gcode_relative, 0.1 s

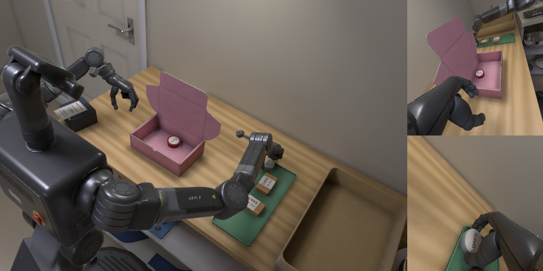R 684 -360 888, 3 -14 -99, 100 -5 3, 57, tips 15 10 125, 24 83 126, 6 81 125, -10 40 66, -21 39 60. L 442 211 1011, -21 -15 -97, -59 80 0, 44, tips 15 -18 125, 24 -76 125, 6 -77 125, -10 -40 66, -22 -39 59. Base. Camera -251 -589 1893, 62 36 -70, 58 -81 9

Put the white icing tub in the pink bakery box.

T1 G91 G1 X0.0 Y0.0 Z0.0 A0.0 B0.0 C0.0 S37.2
T1 M100 (thumb) 0.0 3.7 0.0
T1 M100 (index) 0.0 -4.8 0.0
T1 M100 (middle) 0.0 -3.0 0.0
T2 G91 G1 X0.0 Y0.0 Z0.0 A0.0 B0.0 C0.0 S44.1
